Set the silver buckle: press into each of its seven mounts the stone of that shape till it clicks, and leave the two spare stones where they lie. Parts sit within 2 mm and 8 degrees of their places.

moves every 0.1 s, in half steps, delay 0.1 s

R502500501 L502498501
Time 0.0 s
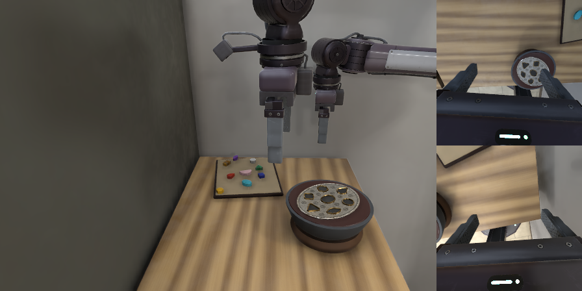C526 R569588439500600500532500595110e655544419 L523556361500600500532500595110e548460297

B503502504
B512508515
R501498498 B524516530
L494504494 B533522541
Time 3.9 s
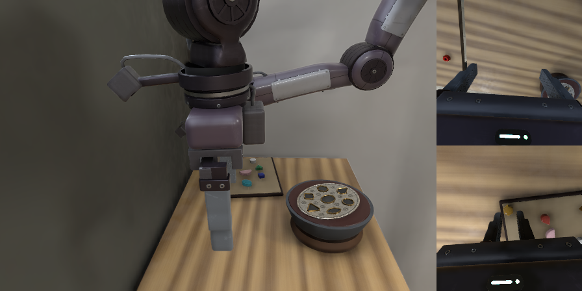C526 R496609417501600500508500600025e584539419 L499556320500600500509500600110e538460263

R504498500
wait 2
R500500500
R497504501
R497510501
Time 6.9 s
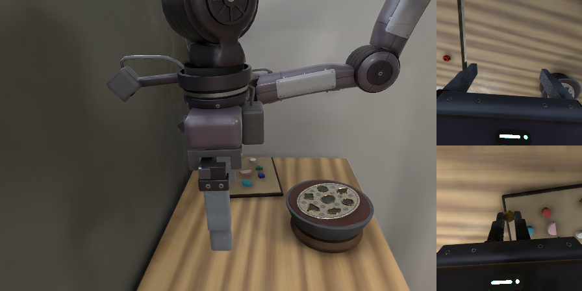C526 R500602414500600500512500599017e592542415 L499556320500600500509500600110e538460263

R582448462500514500500
R585454459500514500500
R588462458501514498500
R591468458499514497500
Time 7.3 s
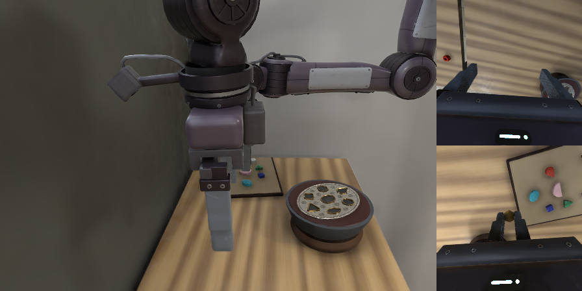C526 R517590406499600501523500597017e609544410 L499556320500600500509500600110e538460263

R591474458498514499500
R591478458500514500500e574494497
R588484458500516500500e568490504
R579490463498514499500e560490514
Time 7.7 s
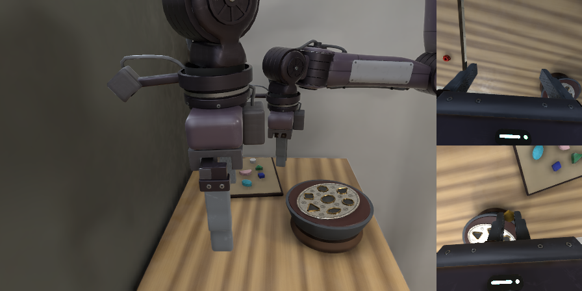C526 R535585397500600501532500595017e623544409 L499556320500600500509500600110e538460263

R562496472498512499500e543490516
R544500481499510497500e528492515
R524500490e510496507
R508500498500502500500
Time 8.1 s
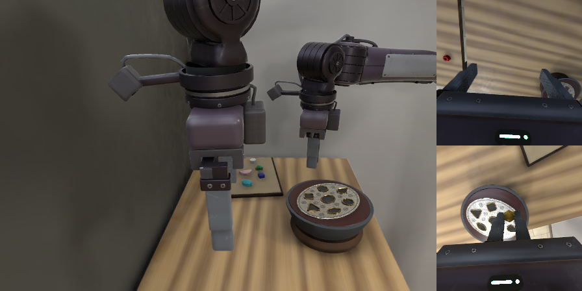C526 R549584390501600500542500591017e635541414 L499556320500600500509500600110e538460264

hold
hold
hold
hold
R501500503
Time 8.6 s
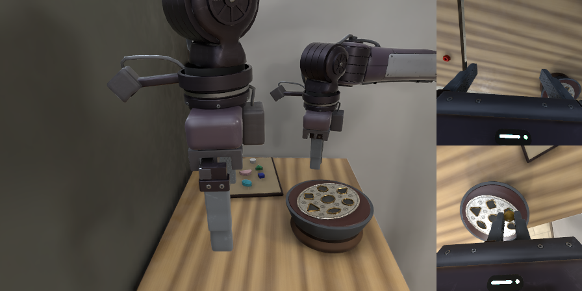C526 R549584390500600500542500591017e635541414 L499556320500600500509500600110e538460264

hold
hold
hold
R509510496
R517522493500502500500
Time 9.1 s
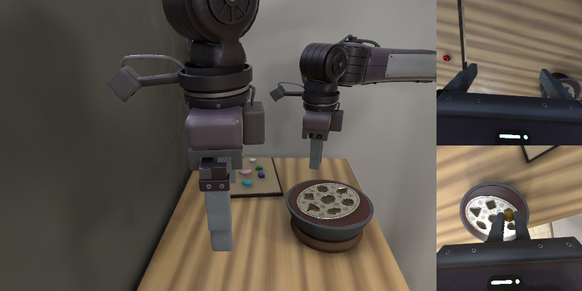C526 R549584390500600500542500591017e635541414 L499556320500600500509500600110e538460264

R521530491500504500500
R522534489499504502500
R515530492499504502500
R508518498500504500500
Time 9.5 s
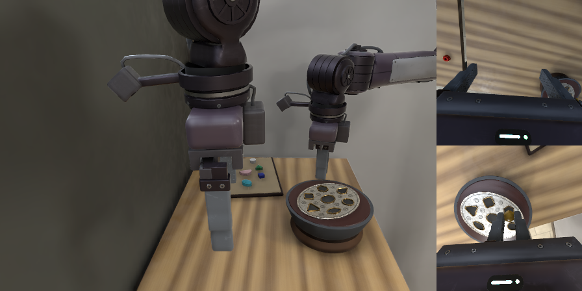C526 R552591388500600500544500590017e637540419 L499556320500600500509500600110e538460264

R503508499
hold
hold
hold
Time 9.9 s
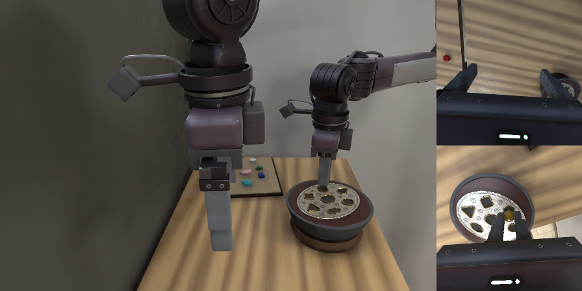C526 R553593387500600500546500589017e637540421 L499556320500600500509500600110e538460264

R504506502500502500500
R504512502
R502514501
R500512500
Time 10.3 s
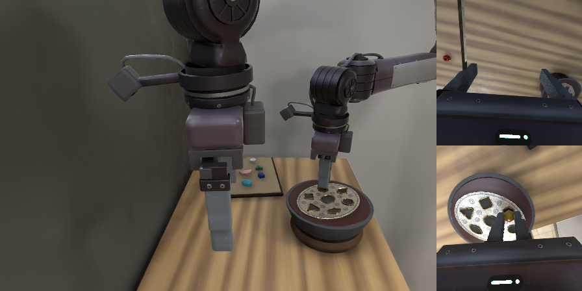C526 R553596387500600500546499589017e636540421 L499556320500600500509500600110e538460264

R502514501
R504516500
R503518499
R504520502
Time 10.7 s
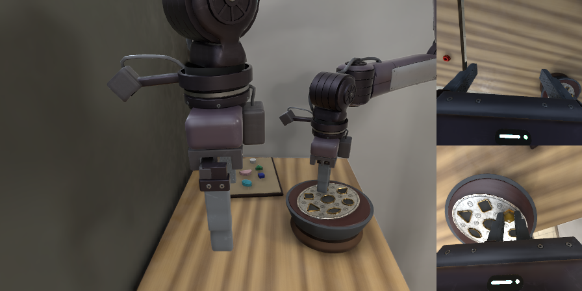C526 R553598387500600500546500589017e636540422 L499556320500600500509500600110e538460264

R504522502
hold
hold
hold
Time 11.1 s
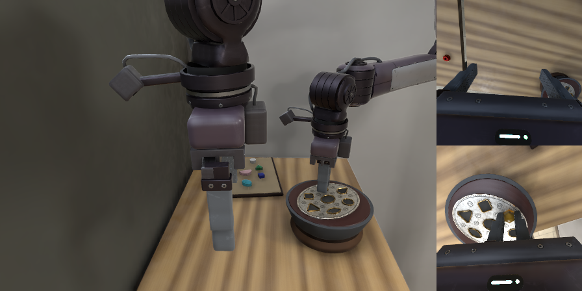C526 R553598387500600500546500589017e636540422 L499556320500600500509500600110e538460264

R504514502
R504506502
R504500502
R504496502
hold
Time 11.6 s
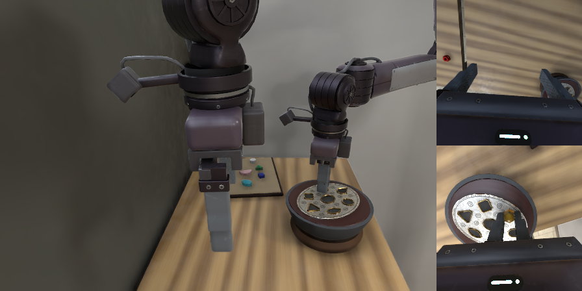C526 R553598387500600500546500589017e636540422 L499557320500600500509500600110e538461264

hold
hold
hold
hold
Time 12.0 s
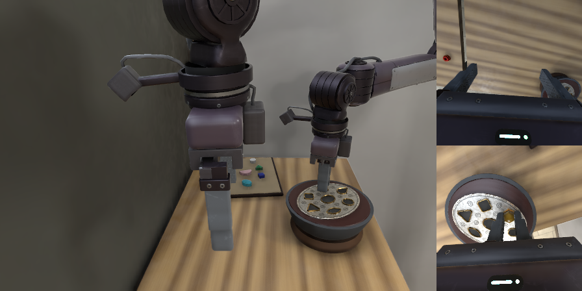C526 R553597387500600500546500589017e636540422 L499556320500600500509500600110e538460264

R502496501
R503490499
R503484499
R504482502
R504488502
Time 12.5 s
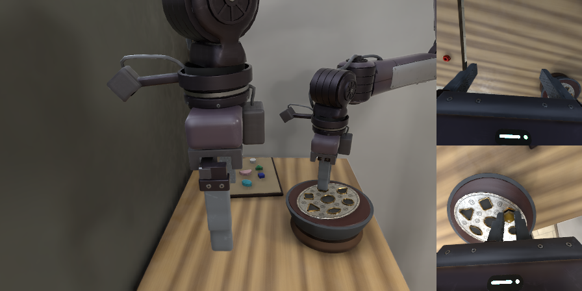C526 R553595387500600500546500589017e637540421 L499556320500600500509500600110e538460264

R502496501
hold
hold
R502506501
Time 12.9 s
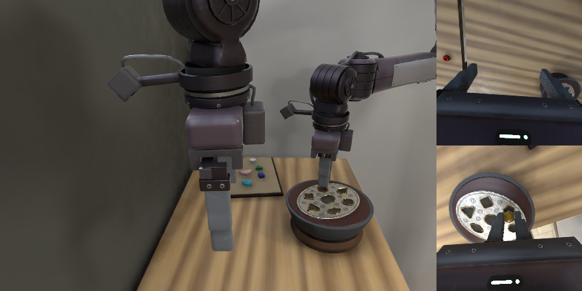C526 R553594387500600500546499589017e637540421 L499556320500600500509500600110e538460264

R502514501
R502516501
R502514501
R502514501
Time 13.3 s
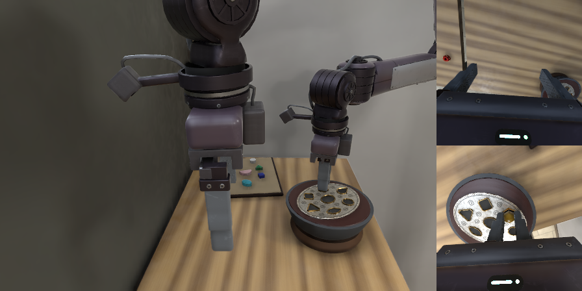C526 R553597387500600500546499589017e636540422 L499556320500600500509500600110e538460264

R502516501
R504520502
R504526502
R504528502
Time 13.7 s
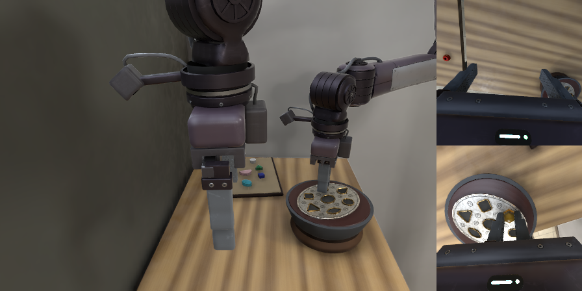C526 R553598387500600500546500589017e636540422 L500556320500600500509500600110e538460264

hold
hold
hold
R504516502
R504506502
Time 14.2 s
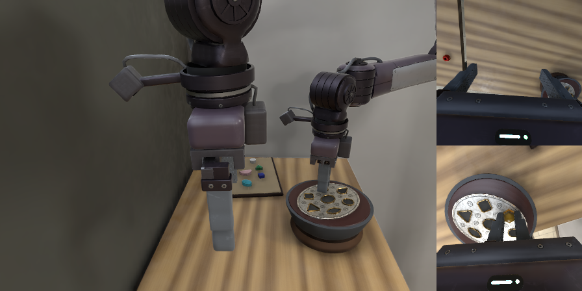C526 R553598387500600500546500589017e636540422 L499556320500600500509500600110e538461264

R504500502
R504498502
R502496501
hold
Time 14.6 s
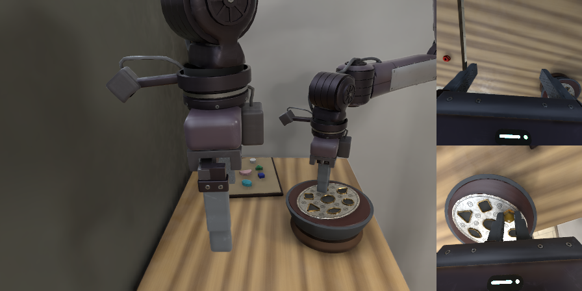C526 R553597387500600500546499589017e636540422 L499556320500600500509500600110e538460264

hold
hold
hold
R502502501
R504502500500500500510
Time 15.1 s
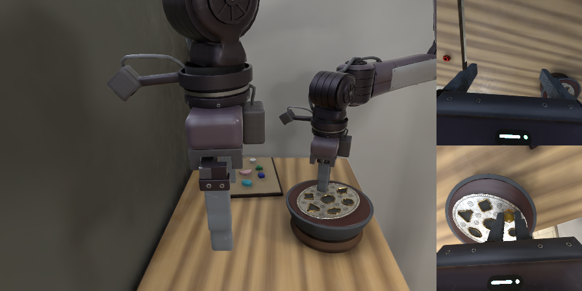C526 R553597387500600500546499589017e636540422 L499556320500600500509500600110e538460264

R504502500500500500506
R502500501
hold
hold
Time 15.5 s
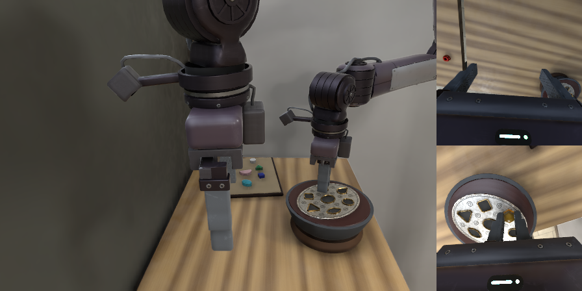C526 R553597387500600500546499589019e636540422 L499556320500600500509500600110e538460264

hold
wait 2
R502488501
R502478501
R502480501
